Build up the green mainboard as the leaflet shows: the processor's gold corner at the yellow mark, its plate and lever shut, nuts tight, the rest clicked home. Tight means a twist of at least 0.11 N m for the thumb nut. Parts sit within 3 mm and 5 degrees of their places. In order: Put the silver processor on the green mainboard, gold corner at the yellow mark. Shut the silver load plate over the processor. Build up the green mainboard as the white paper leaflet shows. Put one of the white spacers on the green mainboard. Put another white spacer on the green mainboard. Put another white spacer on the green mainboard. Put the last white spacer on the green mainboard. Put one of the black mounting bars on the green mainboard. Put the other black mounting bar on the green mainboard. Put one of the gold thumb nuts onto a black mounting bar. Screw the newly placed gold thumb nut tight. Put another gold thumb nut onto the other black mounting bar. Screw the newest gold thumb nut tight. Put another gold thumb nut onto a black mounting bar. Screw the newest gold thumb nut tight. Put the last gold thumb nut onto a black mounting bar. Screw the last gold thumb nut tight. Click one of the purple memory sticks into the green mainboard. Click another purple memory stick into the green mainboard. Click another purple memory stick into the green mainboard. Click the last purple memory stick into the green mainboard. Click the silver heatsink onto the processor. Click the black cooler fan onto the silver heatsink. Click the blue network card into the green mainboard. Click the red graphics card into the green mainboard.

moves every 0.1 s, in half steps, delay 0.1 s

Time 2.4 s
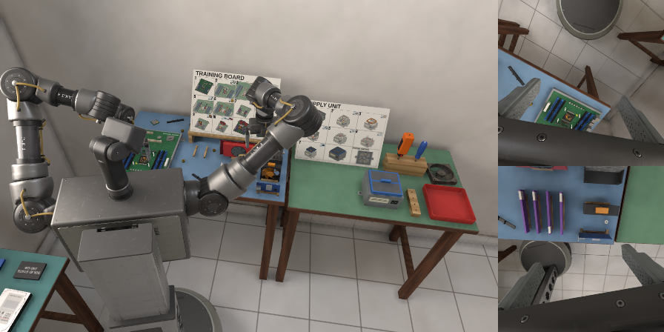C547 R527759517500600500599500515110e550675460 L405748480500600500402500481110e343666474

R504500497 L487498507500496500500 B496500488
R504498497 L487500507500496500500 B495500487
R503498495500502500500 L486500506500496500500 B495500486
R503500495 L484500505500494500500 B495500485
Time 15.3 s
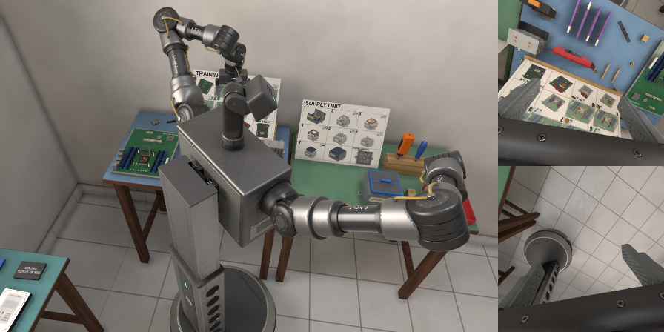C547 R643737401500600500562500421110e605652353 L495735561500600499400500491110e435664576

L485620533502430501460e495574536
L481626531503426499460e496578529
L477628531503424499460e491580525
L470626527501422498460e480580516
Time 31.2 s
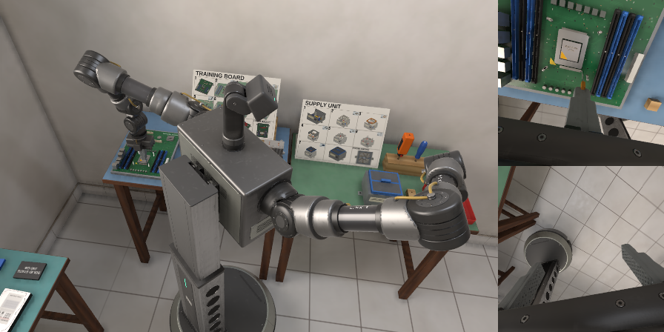C547 R644737401500600500562500421110e605652353 L395805540500600500599500487000e377678521

L504512534
L504516534
L504520531
L502524526
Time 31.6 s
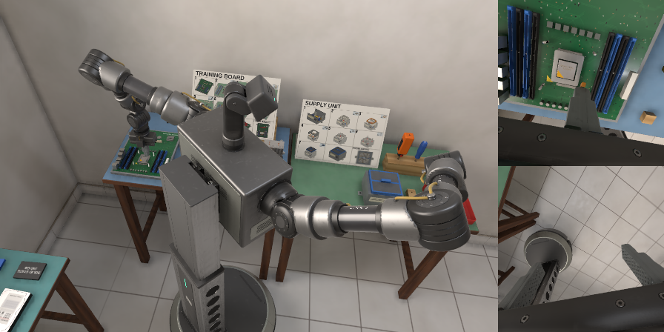C547 R644737401500600500562500421110e605652353 L396807547500600500599500487000e378681527

L502526522
L503526515
L502524510
L500522509
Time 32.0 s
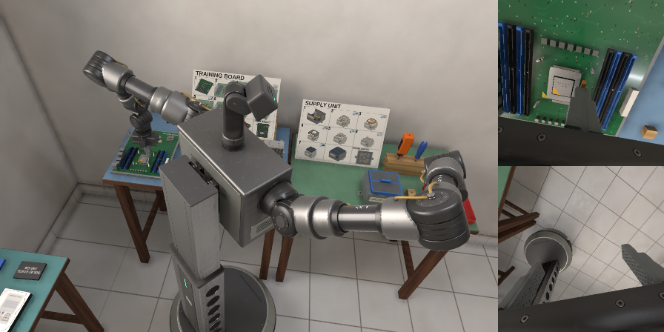C547 R643737401500600500562500421110e605652353 L397813552500600500599500487000e378686533

L501518507
L501516503
L500512500e497514501
L500508500
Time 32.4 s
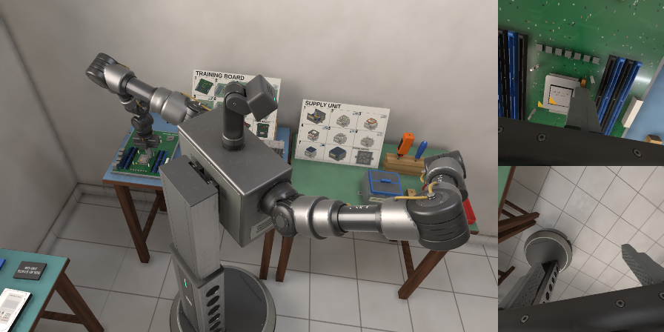C547 R644737401500600500562500421110e605652353 L397817553500600500599500487000e378690536

hold
hold
hold
hold
L500484500
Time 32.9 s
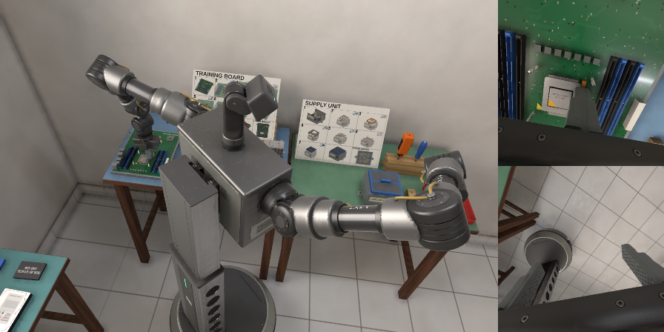C547 R644737401500600500562500421110e605652353 L397818553500600500599500487000e378691536

L504468502
L521464507
L549470515
L581478527
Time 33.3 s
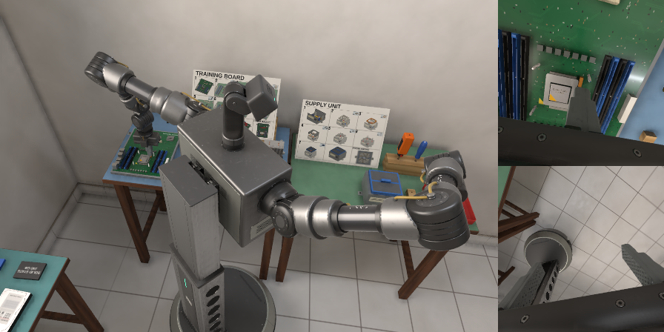C547 R643737401500600500562500421110e605652353 L399813554500600500599500487000e379687535

L608484540503500499500e527518560
L621488545504500500500e534534573
L624492544504500500500e541542581
L625494542505500498500e549554583
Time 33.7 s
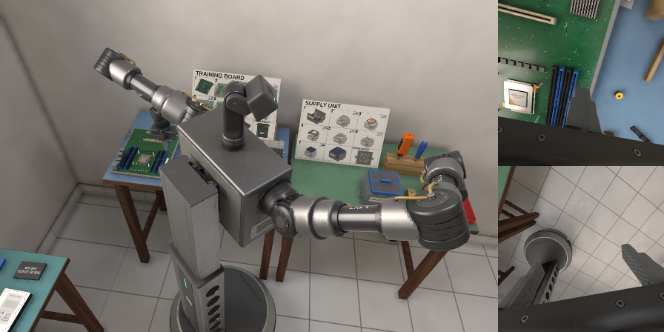C547 R644737401500600500562500421110e605652353 L421808562500600502599500487000e384690547

L625492542507500499500
L626492545510500498500
L627492543510500498500
L625488537510500498500
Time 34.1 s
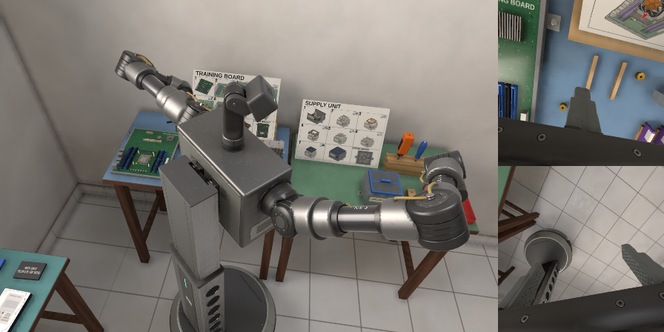C547 R643737401500600500562500421110e605652353 L448807571501600508599500487000e397702565

L622482531510500498500
L593480520507500499500
L561482512506500501500
L545484508504500500500
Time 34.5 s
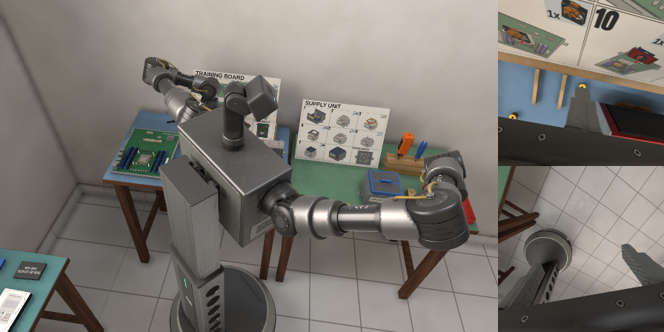C547 R644737401500600500562500421110e605652353 L472803578502599513599500487000e415716579

L545486506503500499500e550500525
L545488508504500500500e556482527
L556480510505500498500e567472527
L570472508507500499500e585462532
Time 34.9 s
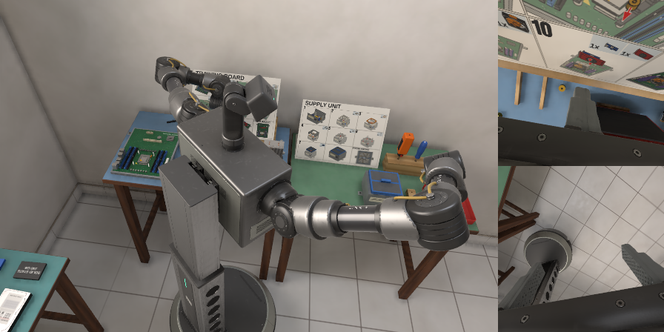C547 R643737401500600500562500421110e605652353 L483800580502599517599500487000e427717585

L580464511509500500500e599458531
Re502496501 L595458512509500500500e612446524
L610452511510500498500e630426515
L618448513510500498500e636408500
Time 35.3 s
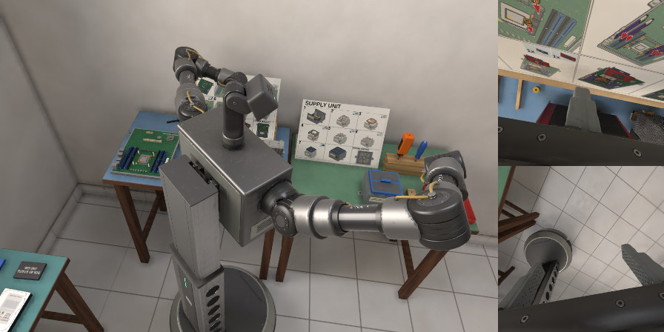C547 R644737401500600500562500421110e605651353 L500793582503597522599500487000e448708591

L622444513510500498500e634398483
L620444514510500498500e623406470
L619444516508500498500e609430465
L614452516505500498500
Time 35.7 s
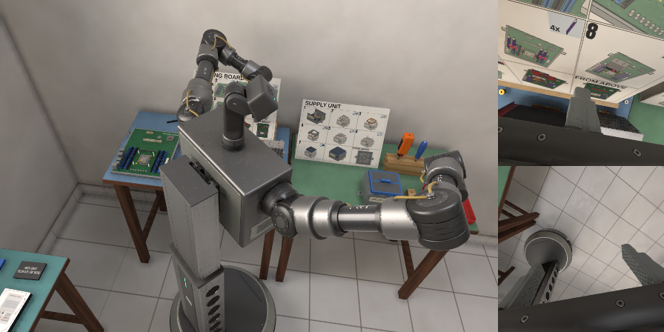C547 R644737401500600500562500421110e605652353 L526781586503595530599500487000e476687589

L605460515505500498500
L587476519
L562494524
L536512522
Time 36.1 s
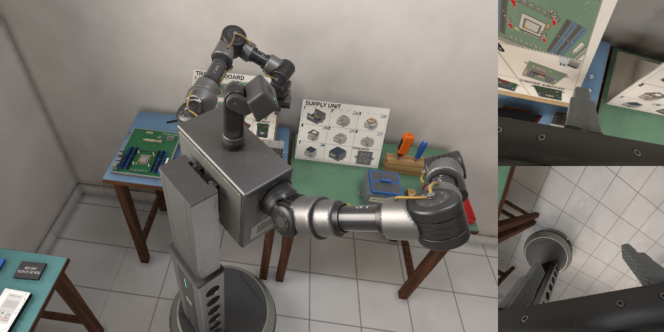C547 R644737401500600500562500421110e605652353 L549772589504594533599500488000e495681582

L514526516
L501530512
L498522508
L499512506
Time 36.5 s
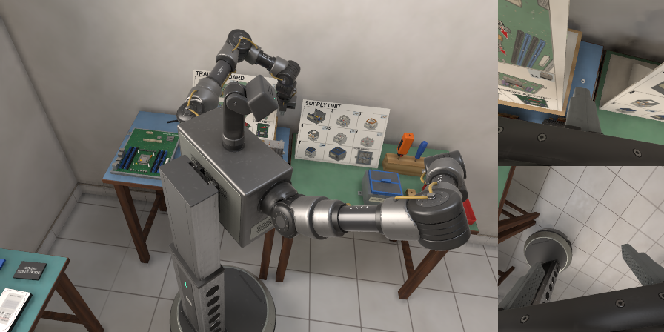C547 R644737401500600500562500421110e605652353 L554777593504594533599500488000e499685582

L501508503
hold
hold
hold
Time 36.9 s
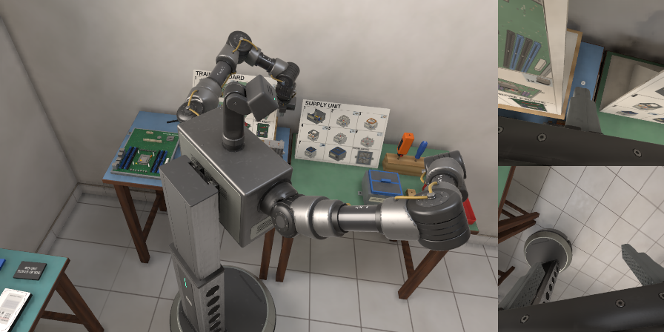C547 R644737401500600500562500421110e605652353 L554779594504594533599500488000e499686582

L497500501
L493500501
L491498500
L488498501
L488498501
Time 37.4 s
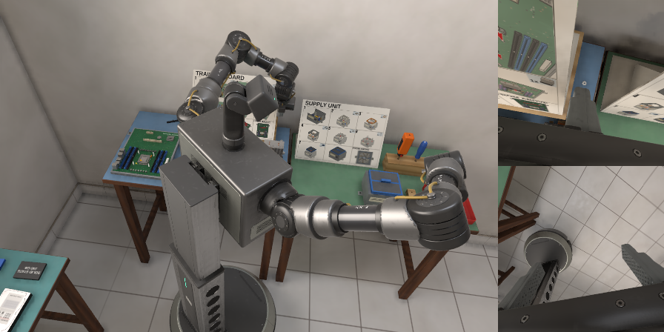C547 R644737401500600500562500421110e605652353 L553779594504594533599500488000e498686583

L488500501
L487500502
L487500502
L488500501
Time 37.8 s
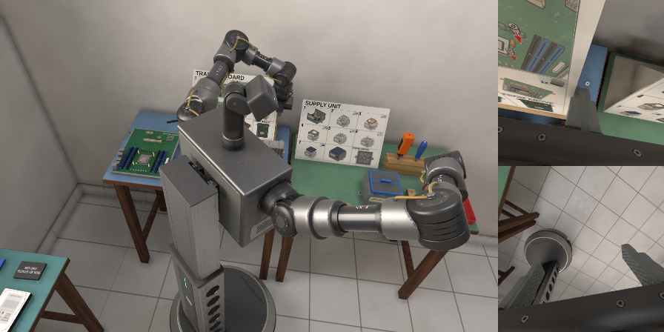C547 R644737401500600500562500421110e605652353 L550779594504594534599500488000e495686584

L488500501
L487500502e493494501
L487500502
L487500502
